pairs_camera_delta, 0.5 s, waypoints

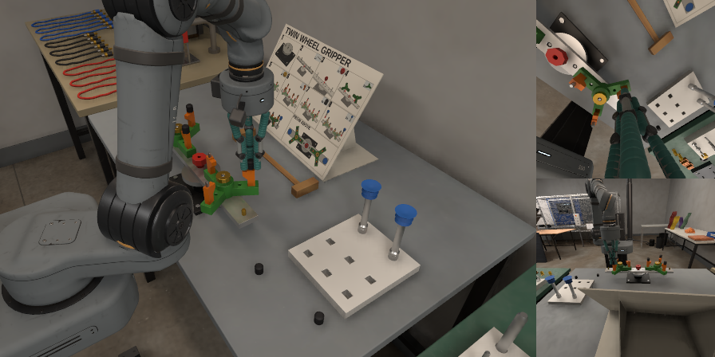R -37 -36 868, 1 78 63, 83 -36 43, 16. Base. Camera 1523, 0 -78 -63

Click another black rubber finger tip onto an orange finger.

position x=+0 y=+7 z=+6 rotation rx=-0.1 ry=+0.0 rz=+0.0 grip=-9 | base forward=+0 left=+0 turn_left=+0.0
